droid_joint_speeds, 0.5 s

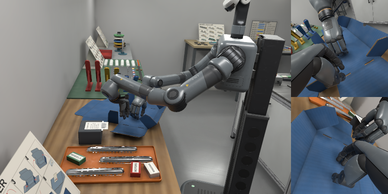R joints 31 25 -50 94 49 -57 -15, 526 36 19, 0 1 -100, 37 93 1, 33, tips 17 25 122, 26 76 124, 6 74 124, -15 75 121. L joints 41 33 -30 71 85 -88 -64, 576 162 66, -16 0 -99, 5 100 -1, 7, tips 16 -34 123, 24 -58 124, 6 -57 124, -13 -52 120. Torso joints 703. Base. Camera 174 1364 693, 22 -90 -37, -97 -26 5

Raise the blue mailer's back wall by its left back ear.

[0.00, 0.00, 0.00, 0.00, -0.01, 0.00, 0.00, 0.62, 0.000, 0.000, 0.000, 0.000, 0.000, 0.000, 0.000, 0.000, 0.000, 0.000, 0.000, 0.000, 0.33, -0.17, -0.02, -0.58, -0.06, 0.11, -0.33, 0.76, -0.001, 0.006, 0.002, 0.001, -0.008, 0.002, 0.000, -0.008, 0.002, -0.001, -0.019, 0.002, 0.000, 0.000, 0.000, 0.000]
